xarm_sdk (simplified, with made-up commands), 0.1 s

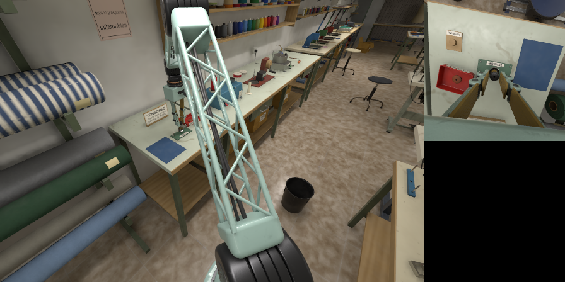R 804 -506 983, 0 0 -100, -2 100 0, 34. Camera 33 142 1607, 48 -61 -62, -79 -62 0
arm.set_servo_cartesian([803.8, -506.1, 983.3, 179.7, 0.1, -178.9])
arm.set_gripper_position(165)

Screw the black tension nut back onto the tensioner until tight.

arm.set_servo_cartesian([803.6, -506.0, 982.9, 180.0, 0.3, -157.7])
